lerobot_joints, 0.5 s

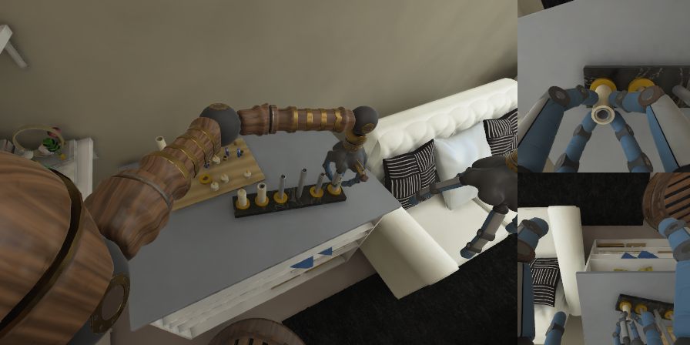R joints 68 98 -92 120 95 -83 -38, 584 -340 278, 2 -1 -100, 0 100 -1, 195, tips 0 -110 179, 109 0 179, 0 109 179, -109 0 179. L joints 14 74 -91 76 75 -85 50, 737 -48 93, 0 0 -100, -97 23 0, 27, tips 0 23 179, 24 0 179, 0 -23 178, -22 0 179. Torso joints 386. Base. Head 22 50. Camera 110 26 805, 59 24 -77, 37 -93 0
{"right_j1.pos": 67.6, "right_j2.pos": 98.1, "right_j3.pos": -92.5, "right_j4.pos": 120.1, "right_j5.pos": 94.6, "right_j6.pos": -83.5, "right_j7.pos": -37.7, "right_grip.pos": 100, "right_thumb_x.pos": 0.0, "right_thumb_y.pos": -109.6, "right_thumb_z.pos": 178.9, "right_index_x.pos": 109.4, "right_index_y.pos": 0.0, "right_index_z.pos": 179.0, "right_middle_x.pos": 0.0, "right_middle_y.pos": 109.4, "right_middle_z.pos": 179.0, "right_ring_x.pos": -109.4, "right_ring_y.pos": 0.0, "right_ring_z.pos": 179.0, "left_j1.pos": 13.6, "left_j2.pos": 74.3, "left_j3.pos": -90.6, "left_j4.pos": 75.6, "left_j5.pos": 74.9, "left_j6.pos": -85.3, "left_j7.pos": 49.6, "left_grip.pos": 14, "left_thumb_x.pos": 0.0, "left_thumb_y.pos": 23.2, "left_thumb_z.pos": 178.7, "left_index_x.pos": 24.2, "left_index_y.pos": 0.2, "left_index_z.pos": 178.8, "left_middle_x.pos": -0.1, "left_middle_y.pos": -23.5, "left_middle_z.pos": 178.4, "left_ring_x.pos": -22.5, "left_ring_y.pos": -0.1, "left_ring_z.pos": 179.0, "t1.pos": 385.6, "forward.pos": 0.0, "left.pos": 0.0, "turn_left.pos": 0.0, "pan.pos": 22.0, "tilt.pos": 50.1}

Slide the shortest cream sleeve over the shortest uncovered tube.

{"right_j1.pos": 67.6, "right_j2.pos": 98.1, "right_j3.pos": -92.5, "right_j4.pos": 120.1, "right_j5.pos": 94.6, "right_j6.pos": -83.5, "right_j7.pos": -37.7, "right_grip.pos": 100, "right_thumb_x.pos": 0.0, "right_thumb_y.pos": -109.6, "right_thumb_z.pos": 178.9, "right_index_x.pos": 109.4, "right_index_y.pos": 0.0, "right_index_z.pos": 179.0, "right_middle_x.pos": 0.0, "right_middle_y.pos": 109.4, "right_middle_z.pos": 179.0, "right_ring_x.pos": -109.4, "right_ring_y.pos": 0.0, "right_ring_z.pos": 179.0, "left_j1.pos": 13.5, "left_j2.pos": 74.2, "left_j3.pos": -90.7, "left_j4.pos": 75.6, "left_j5.pos": 74.7, "left_j6.pos": -85.2, "left_j7.pos": 49.6, "left_grip.pos": 21, "left_thumb_x.pos": 0.0, "left_thumb_y.pos": 30.4, "left_thumb_z.pos": 178.7, "left_index_x.pos": 31.5, "left_index_y.pos": 0.2, "left_index_z.pos": 179.0, "left_middle_x.pos": -0.1, "left_middle_y.pos": -30.6, "left_middle_z.pos": 178.6, "left_ring_x.pos": -31.8, "left_ring_y.pos": -0.1, "left_ring_z.pos": 179.1, "t1.pos": 385.6, "forward.pos": 0.0, "left.pos": 0.2, "turn_left.pos": 0.0, "pan.pos": 22.0, "tilt.pos": 50.1}
